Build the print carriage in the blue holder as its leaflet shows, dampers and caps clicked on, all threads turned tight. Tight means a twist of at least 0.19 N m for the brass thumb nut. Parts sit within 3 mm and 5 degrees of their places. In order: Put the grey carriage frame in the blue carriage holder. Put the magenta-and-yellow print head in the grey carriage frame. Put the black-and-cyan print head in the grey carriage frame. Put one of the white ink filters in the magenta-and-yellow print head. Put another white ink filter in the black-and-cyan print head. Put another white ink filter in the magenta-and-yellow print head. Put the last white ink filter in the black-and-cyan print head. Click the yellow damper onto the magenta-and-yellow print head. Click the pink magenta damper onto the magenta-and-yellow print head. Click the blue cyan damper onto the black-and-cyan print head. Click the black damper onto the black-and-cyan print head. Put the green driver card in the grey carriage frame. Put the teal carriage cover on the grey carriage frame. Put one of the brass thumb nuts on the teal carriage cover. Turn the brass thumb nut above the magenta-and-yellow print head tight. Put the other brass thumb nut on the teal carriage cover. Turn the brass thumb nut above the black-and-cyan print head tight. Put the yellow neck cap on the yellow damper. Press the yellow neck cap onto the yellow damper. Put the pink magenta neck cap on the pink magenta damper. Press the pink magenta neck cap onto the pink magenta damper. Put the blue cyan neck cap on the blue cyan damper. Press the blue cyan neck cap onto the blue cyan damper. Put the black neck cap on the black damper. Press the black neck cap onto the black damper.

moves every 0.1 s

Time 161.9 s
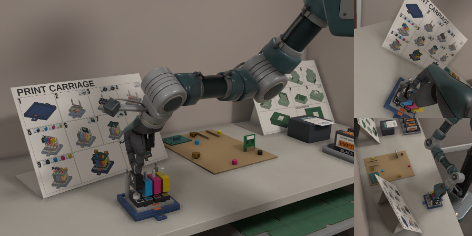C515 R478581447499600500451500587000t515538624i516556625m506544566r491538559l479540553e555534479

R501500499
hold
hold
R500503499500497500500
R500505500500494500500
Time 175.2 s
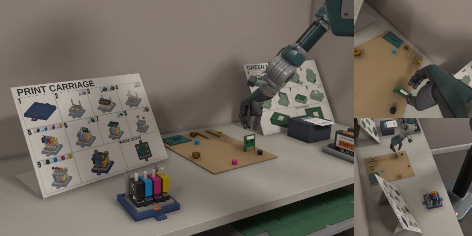C515 R566586548502600496447505585020t515529625i523565626m506564626r490540566l479539560e628471519

R500511502
R500513500
R500508499
R500503498
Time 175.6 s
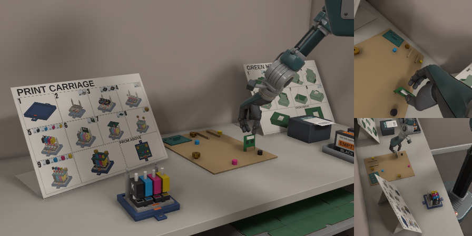C515 R565590549502600495447505585020t515529625i523565626m506564626r490540566l479539560e628474519

hold
hold
R501503498
R501507498
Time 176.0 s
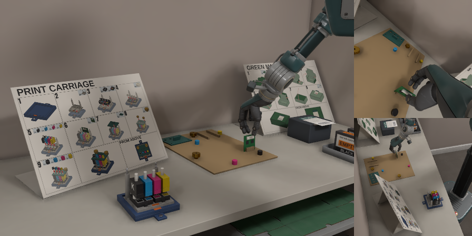C515 R566591548502600495447505585020t515529625i523565626m506564626r490540566l479539560e628475519

R500508498500500499500
R500507499
R500504499
R501503499
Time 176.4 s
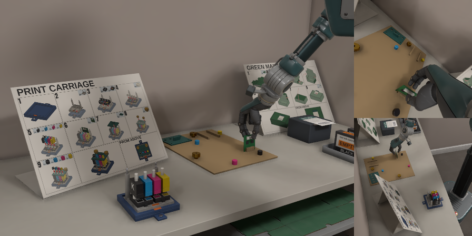C515 R565594549503600495447506585020t515529625i523565626m506564626r490540566l479539560e627478519

hold
R500500498
hold
hold
Rt500503500i500497500m500497500
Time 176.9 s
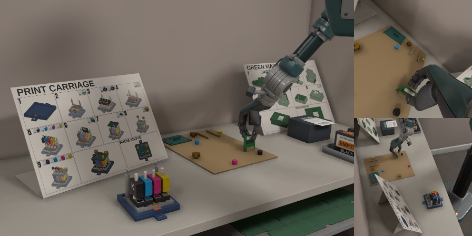C515 R565594548503600495447506585020t515529625i523565626m506564626r490540566l479539560e627478519

Rt500505500i500495500m500495500
Rt500505500i500494500m500495500
Rt500505500i500494500m500494500
Rt500505500i500494500m500494500
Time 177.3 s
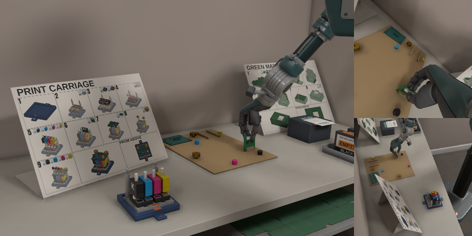C515 R565594548503600495447506585009t515534625i524559626m506558626r490540566l479539560e627478519

Rt500505500i500494500m500494500
Rt500500499i500494500m500494500
Rt500505498i500498499m500498498
Rt501510497i499497498m500497497r500500498l500500498
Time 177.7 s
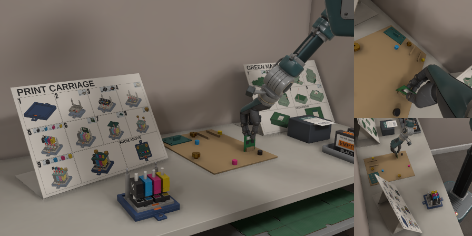C515 R565594548503600495447506585004t515534625i524553626m506553626r490540566l479539560e627478519

Rt501513496r500500497
Rt501511497i499497498l501500497
Ri499496498m500496498r500500497
Rr500500497l501501497
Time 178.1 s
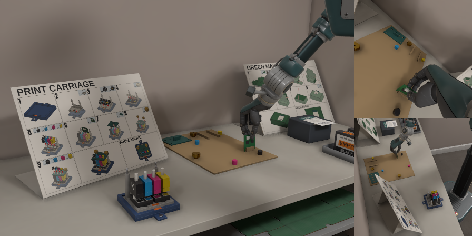C515 R566594548503600495447506585003t515537624i524555625m506555625r490540563l479539557e627478519

Rt501509497
Rr500500497l500500498
Rr500498499l500500498
hold
Rr500498499
hold
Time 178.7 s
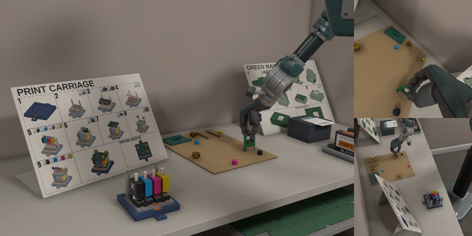C515 R566594548503600495447506585003t515537624i524555625m507555625r490538559l479540553e627479519

hold
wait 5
R500493499
R500486498
R497480495
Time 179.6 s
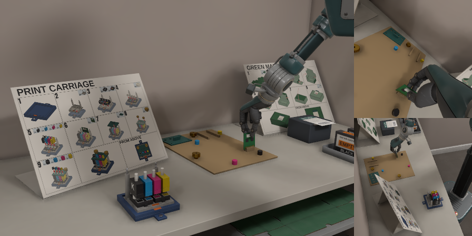C515 R565592548503600495447506585003t515537624i524555625m507555625r490538559l479540553e627476519

R492477489
R482476478
R472478468
R466482462
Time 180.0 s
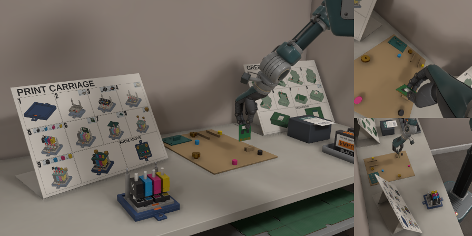C515 R558582541503600495447505585003t515537624i524555625m507555625r490538559l479540553e628472519

R464485460501500499500
R464486460501501499500
R464486459e485527501
R464486459e482527501
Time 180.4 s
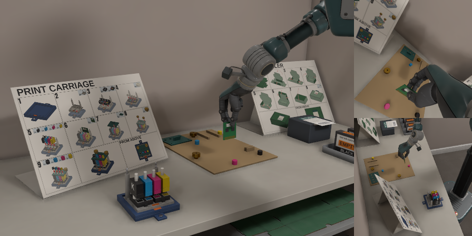C515 R542576525504600496448505585003t515537624i524555625m507555625r490538559l479540553e623482520

R463486459e477532499
R463487459500501499500e473535498
R464486459
R464486460
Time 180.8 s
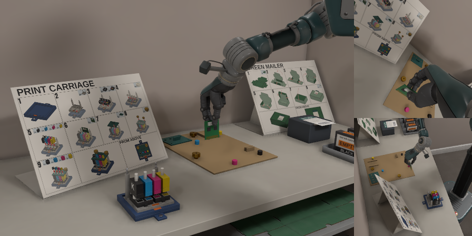C515 R526570508504600496449505586003t515537624i524555625m507555625r490538559l479540553e611497519

R464486460
R464486459501501499500
R464486459
R463486459e450523483
